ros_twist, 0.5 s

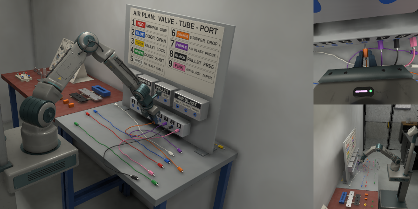R 663 -104 943, 50 -2 -87, -4 -100 0, 15. Base. Camera -425 -1118 1686, 67 62 -40, 70 -71 8

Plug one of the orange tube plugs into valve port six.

twist: {linear: {x: 0.024, y: 0.000, z: 0.000}, angular: {x: 0.00, y: 0.00, z: 0.00}}
gripper: {position: 0.000}
cmd_vel: {linear: {x: 0.000, y: 0.000}, angular: {z: 0.000}}
